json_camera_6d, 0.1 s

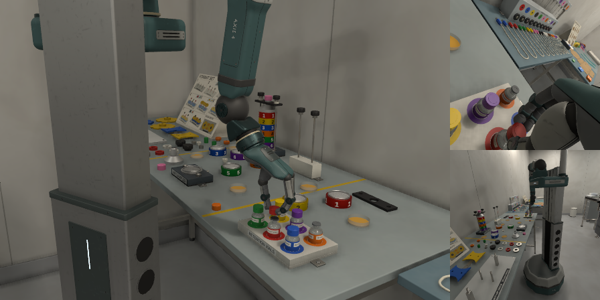R 111 124 867, -1 96 27, 77 18 -61, 18, tips 15 29 125, 24 62 126, 6 62 125. Base. Camera 444, 1 -96 -27
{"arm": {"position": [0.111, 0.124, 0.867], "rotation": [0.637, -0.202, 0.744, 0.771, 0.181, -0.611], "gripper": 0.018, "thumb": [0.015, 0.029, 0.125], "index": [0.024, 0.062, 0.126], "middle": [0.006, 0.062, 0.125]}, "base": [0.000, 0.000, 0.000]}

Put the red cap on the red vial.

{"arm": {"position": [0.110, 0.127, 0.864], "rotation": [0.642, -0.201, 0.740, 0.766, 0.184, -0.615], "gripper": 0.003, "thumb": [0.016, 0.037, 0.123], "index": [0.023, 0.055, 0.123], "middle": [0.006, 0.060, 0.124]}, "base": [0.000, 0.000, 0.000]}
